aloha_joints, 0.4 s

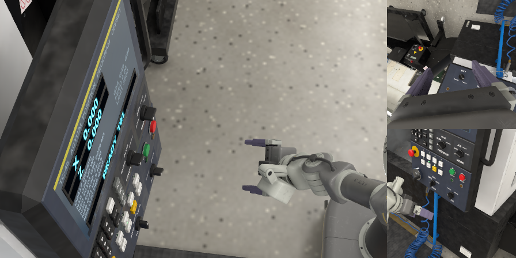R joints -75 62 -54 130 -6 -14 42, 483 99 995, 65 -32 -70, -6 89 -46, 94. Torso joints 249. Camera 478 671 2271, 10 -45 -89, -99 -15 -4
[-1.315, 1.084, -0.938, 2.277, -0.107, -0.239, 0.731, 1.00, 0.249]

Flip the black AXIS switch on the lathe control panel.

[-1.482, 1.572, -1.039, 2.167, 0.185, -0.392, 0.788, 1.00, 0.249]
